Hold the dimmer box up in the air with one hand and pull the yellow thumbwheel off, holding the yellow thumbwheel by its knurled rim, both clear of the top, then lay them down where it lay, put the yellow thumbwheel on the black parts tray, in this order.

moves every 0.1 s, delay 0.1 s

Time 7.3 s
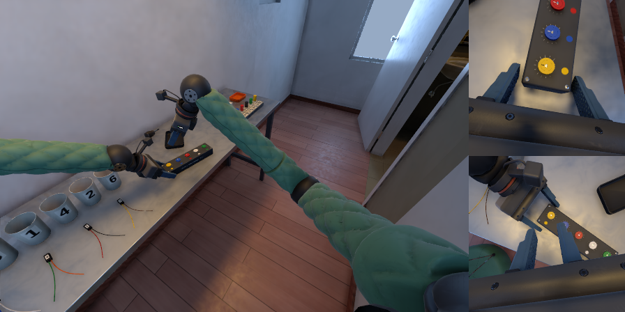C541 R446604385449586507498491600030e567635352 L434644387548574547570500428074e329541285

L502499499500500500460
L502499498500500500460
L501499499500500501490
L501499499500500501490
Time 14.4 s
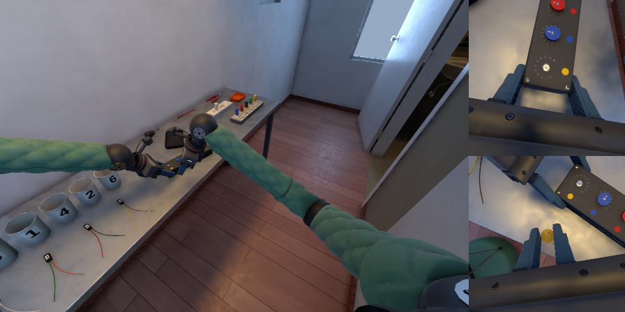C541 R451633374452587498496500600019e578651337 L435644387548574547570500428060e329540286

hold
hold
hold
hold
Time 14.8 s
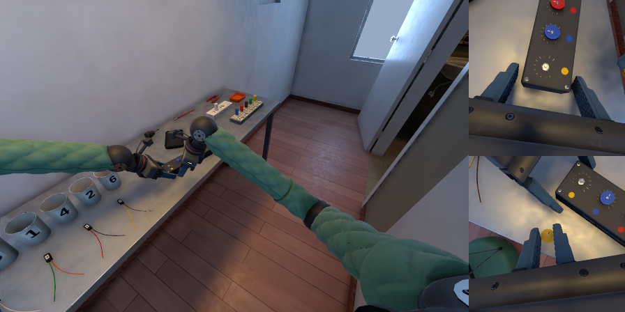C541 R451634374451587498496500600019e578651337 L434645387548574547570500428078e329540286

L502499499
hold
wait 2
R500511500 L496488493499498501500
R500523500 L490478488497496502500
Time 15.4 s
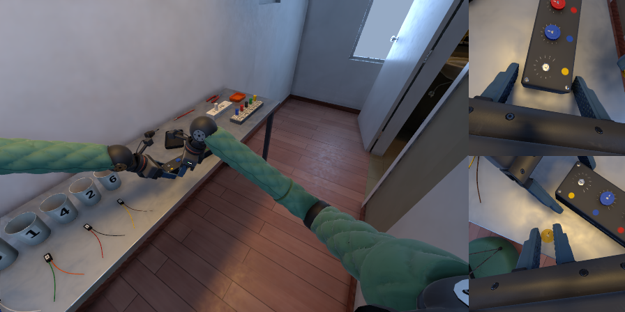C541 R450635374451587498496500600019e578652336 L434644386547575547571500429078e328539284

R501526498 L489478488495491504500
R502520499 L492485491492487505484
R502516500 L493488493491484506500
R501510500 L492489494491484507460
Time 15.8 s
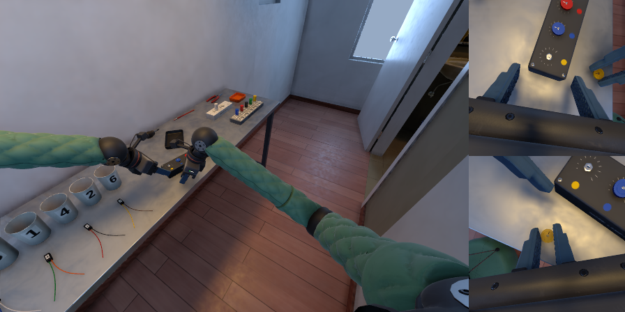C541 R451645374451587498496500600019e580656332 L429636383534582546582498443062e327534281

R500504499 L492489493492485506500
R500500499500501500513 L494489494494487505500e504497506
L497493496496492504500e503502506
R500499499500500500500e500498502 L499497498
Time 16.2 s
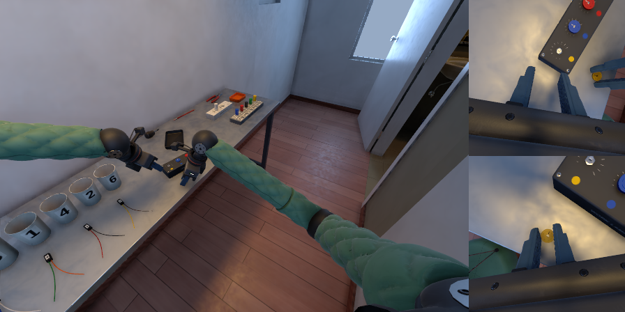C541 R450646374451587498497500600028e580656332 L426633381520588543591500458034e328532282

hold
hold
hold
hold
R504487502
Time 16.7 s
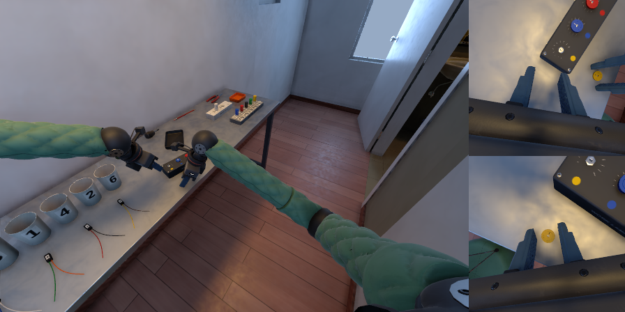C541 R450647374451587498497500600032e581656332 L426633381519588543591500459034e328532282

R508474505 L504498499
R512464511 L516495496
R514463517 L530492493
R516463522 L542491492
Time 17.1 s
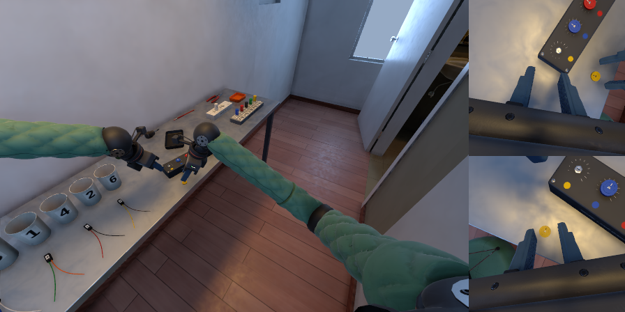C541 R454636378451587498497500600032e581650338 L430632380519588543591500459034e331531286

R516469524 L546495491
R514474523 L545502491
R510480518 L538510492
R506488510 L526516494
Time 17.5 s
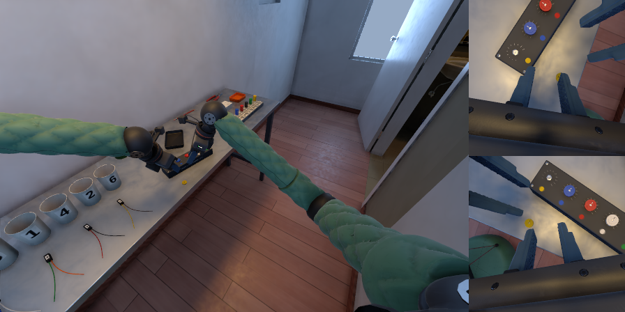C541 R459624387451587498497500600032e581644343 L448632376519588543591501459034e338532297

L513517497e509512515
Re501498502 L504510498e506508509
L502502499e503504505
Le503503504
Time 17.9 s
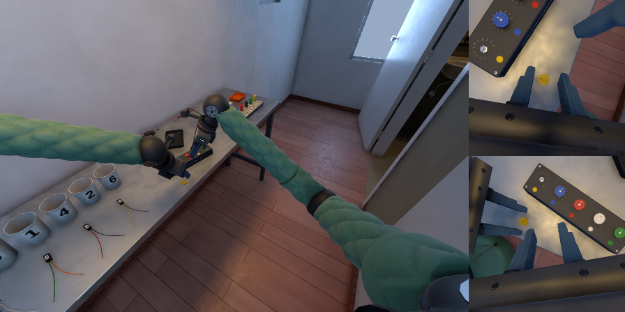C541 R460622389452587498497500600032e582642344 L453638375519588543591500459034e341535301

hold
hold
hold
hold
L500498499
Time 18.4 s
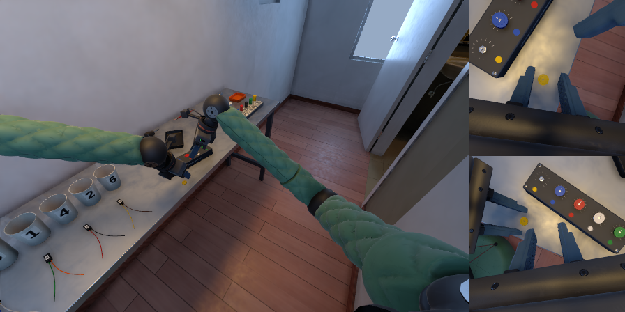C541 R460623389452587498497500600032e582643344 L453638375519588543591500459034e341535301

hold
hold
hold
L501508499
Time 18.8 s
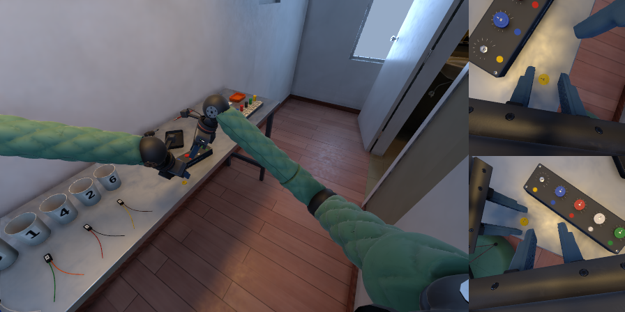C541 R460623389451587498497500600032e582643344 L453638375519588543591500459034e340535301

L501516499
R501499500 L501518499
L501515498
L501510498
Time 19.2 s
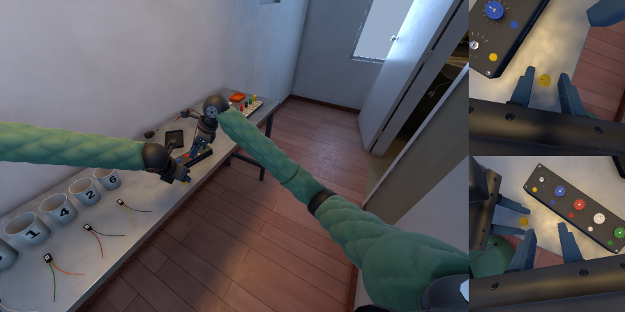C541 R460623389452587498497500600032e582643344 L453645375519588543591500459034e341540302

L501506498
L501503499
hold
hold
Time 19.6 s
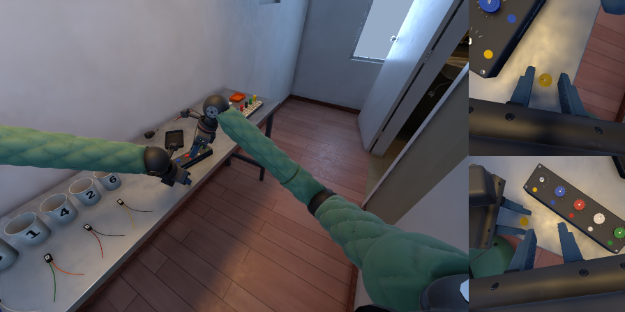C541 R460623389451587498497500600032e582643344 L453647375519588543591500459034e341542303

L501501499500500500466
hold
hold
hold
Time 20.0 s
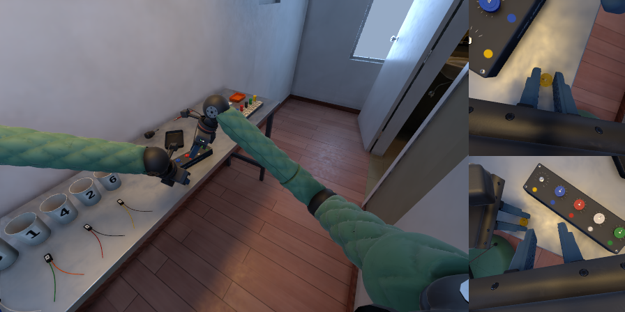C541 R460623389451587498497500600032e582643344 L453647375519588543591500459019e341542302

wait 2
L500488502
L499473506
L496460516500499500500
L492457525500498500500
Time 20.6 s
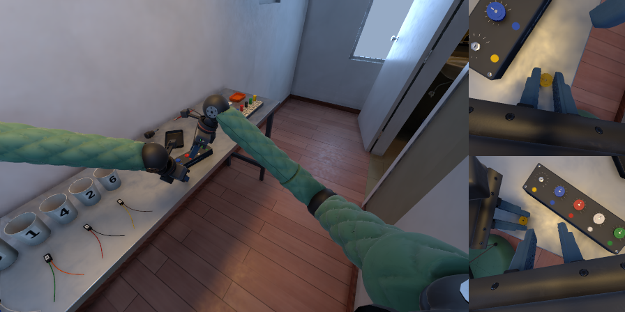C541 R460623389452587498497500600032e582643344 L452640377519588543591500459019e341535300

L488461535500495500500e509476503
L486469542500493501500
L484476548500492501500
L483481550500491500500
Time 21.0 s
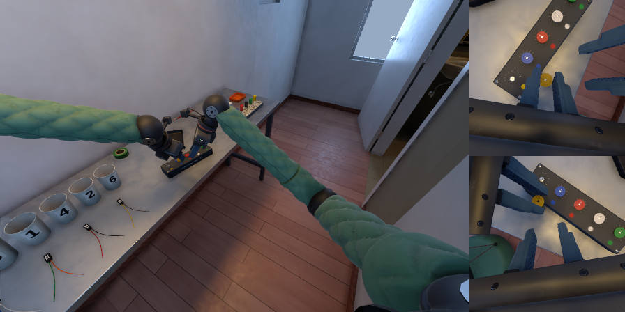C541 R460622389451587498497500600032e581643344 L446625393516589544594500466019e344526302

L482486551500491500500e517499518
L482491550501491501500
L482495551501491501500
L483500551501491500500e521513524
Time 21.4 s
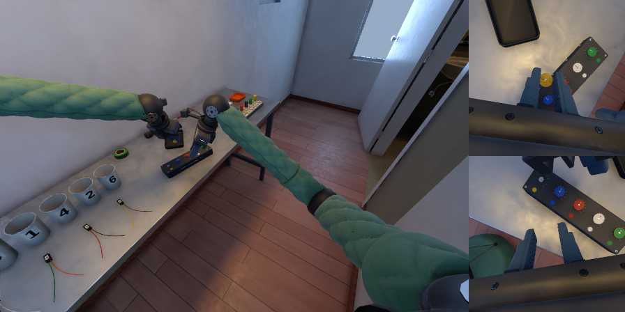C541 R460622389452587498497500600032e582643344 L438621415510589545598500479019e350526308

L483505551501491500500e523514525
L482511550501491500500e524521527
L485519544501494500500e523526526
L487525538501496501500e522529524
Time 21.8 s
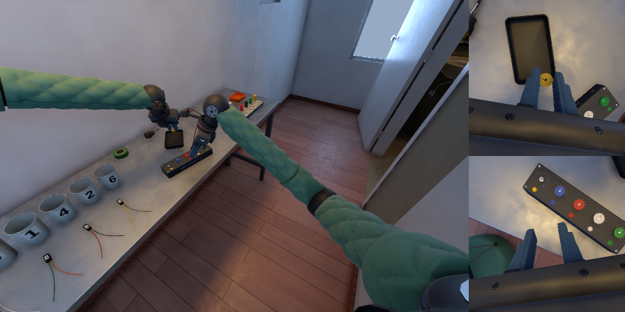C541 R460622389451587498497500600032e581643344 L430624437504589546600500491019e358532317

L491526523e517528519
L496523511501499500500e512522513
L499513502e508516509
hold
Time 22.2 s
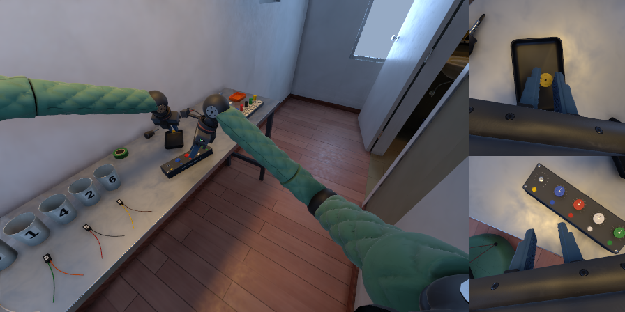C541 R460622388451587498497500600032e582643343 L427635446503588547600500494019e361538320

hold
hold
L501509499
L501518499
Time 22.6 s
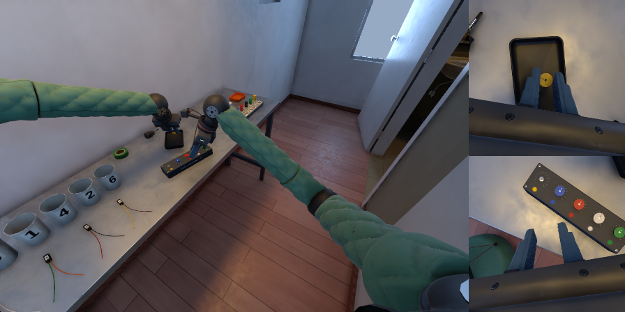C541 R460622389451587498497500600032e582643344 L427636446503588547600500494019e361539321

L500519499
L500515499
L501510499
L501506499500500500513
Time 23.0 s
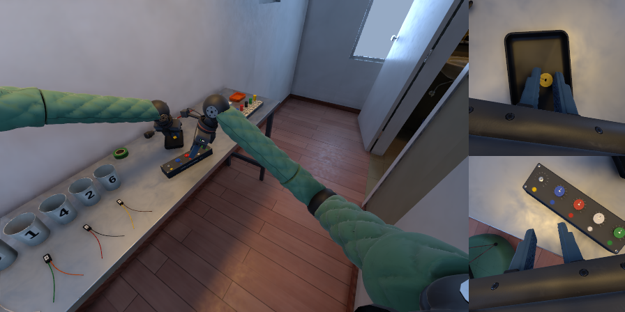C541 R460622388451587498497500600032e582643343 L427644446503588547600500494019e362544322

L501502499
hold
L500499499
hold
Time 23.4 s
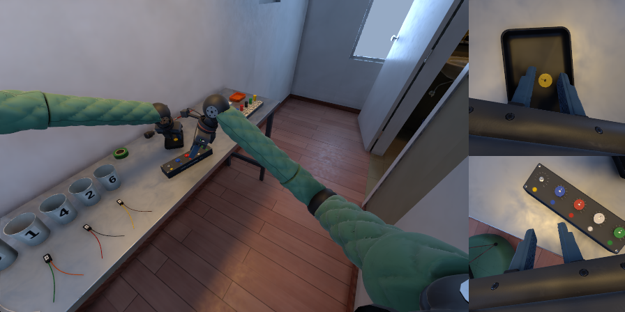C541 R460622388451587498497500600032e581643343 L427645446503588547600500494032e362544322

hold
hold
L501482496e503494501
L500464492
L500452488
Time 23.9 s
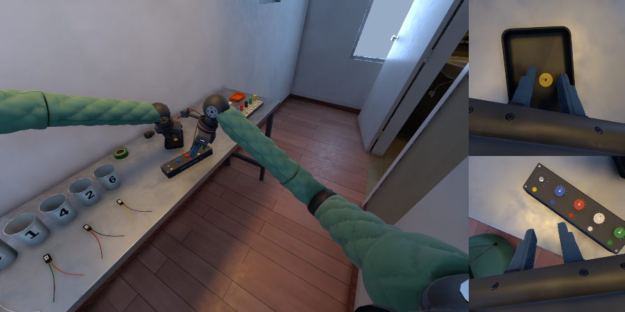C541 R460622388451587498497500600032e582643343 L427641445503588547600500494032e361539320

L500452483
L499457483e493483491
L500467485e496485493
L500481491
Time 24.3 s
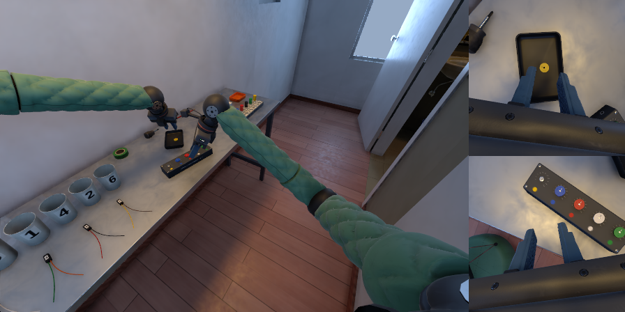C541 R460622389451587498497500600032e582643344 L427623439503588547600500494032e356529315

L501493497
hold
hold
L501498498
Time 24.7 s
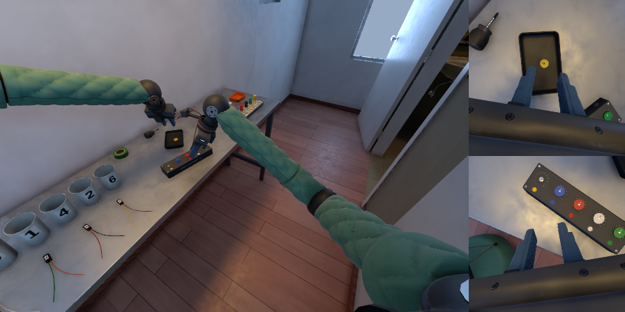C541 R460622389451587498497500600032e581643344 L427620438503588547600500494032e356529314

hold
hold
hold
hold
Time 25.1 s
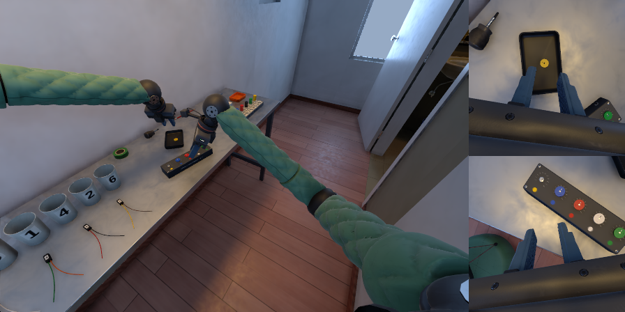C541 R460622389451587498497500600032e581643344 L427620438503588547600500494032e355528314

hold
hold
hold
hold
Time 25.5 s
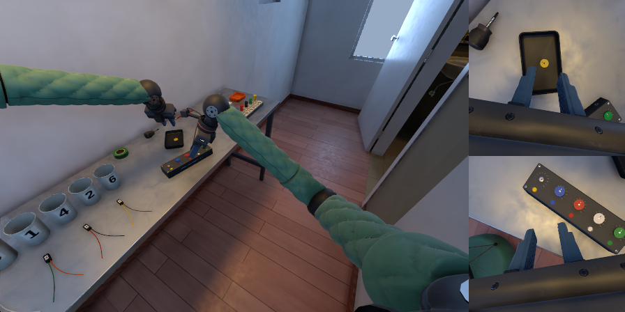C541 R460622389451587498497500600032e581643344 L427620438503588547600500494032e356528314

hold
hold
hold
hold
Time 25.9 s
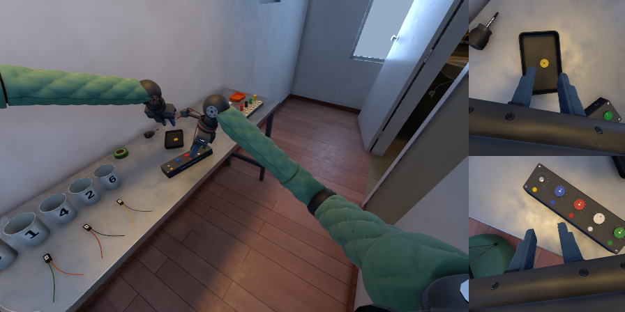C541 R460622389451587498497500600032e581643344 L427620438503588547600500494032e356529314

done
